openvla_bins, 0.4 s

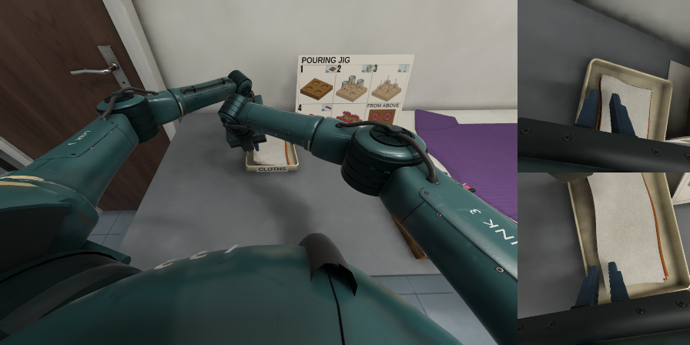R -19 -85 599, 17 27 95, 98 -15 -14, 16. L -23 -214 713, 17 23 96, 98 -15 -14, 20. Base. Head 17 49. Camera 450, 0 -66 -75

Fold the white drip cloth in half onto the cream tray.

129 117 104 128 116 138 64 124 117 105 128 118 137 60 128 128 128 128 128
